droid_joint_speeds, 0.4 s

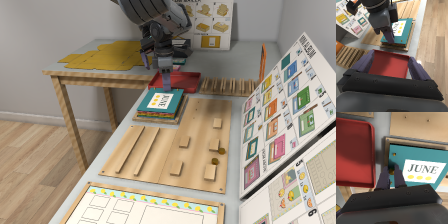R joints 16 19 -59 81 -56 -62 -47, 299 -74 51, 0 -1 -100, -38 -93 1, 17. L joints 16 29 -48 70 -59 9 143, 325 56 107, -14 -82 -55, -82 41 -40, 94. Torso joints 774. Base. Camera -50 -876 463, 34 79 -52, 90 -43 -5

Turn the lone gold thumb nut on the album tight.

[-0.50, -0.19, 0.67, 0.09, 0.47, -0.37, 1.23, 1.00, 0.00, 0.00, 0.00, -0.01, 0.00, 0.00, 0.00, 0.00, 0.001, 0.000, 0.000, 0.000]
